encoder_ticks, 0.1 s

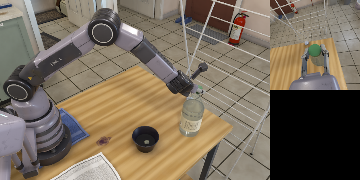R joints 24 50 86 84 37 62, 607 -143 245, 71 34 -62, 42 -91 -1, 34. Camera 132 -708 826, 27 72 -64, 93 -36 0
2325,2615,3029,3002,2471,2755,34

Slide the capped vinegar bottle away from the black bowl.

2322,2622,2982,2954,2475,2820,0
